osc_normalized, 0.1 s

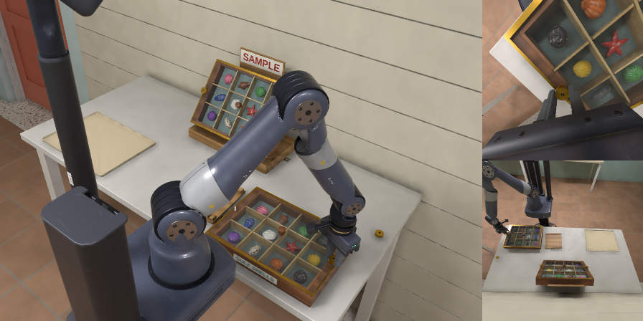R 387 -264 869, 0 -1 -100, 38 93 0, 25. Base. Camera -450 -535 1840, 64 46 -61, 60 -80 3

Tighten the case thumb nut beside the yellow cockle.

[-0.002, 0.005, -0.001, 0.008, 0.000, 0.160, 0.26, 0.000, 0.000, 0.000]
